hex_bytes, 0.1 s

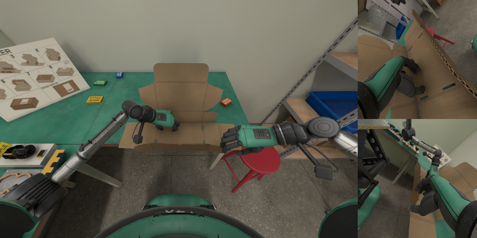R 190 403 171, -26 96 5, -95 -26 14, 40, tips 14 19 124, 21 74 125, 4 74 125, -13 75 122, -28 77 109. L -54 489 325, 0 96 28, -100 2 -5, 44, tips 15 -17 124, 24 -75 125, 6 -76 125, -10 -40 66, -22 -39 60. Base. Head 0 46. Camera 1309, 0 79 62, 100 0 0

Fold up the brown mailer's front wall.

8077CB7FD8258077F294A800800800800800800800800800800800800800800800800800800800800800794800800800800800800800800800800800800800800800800800800800800
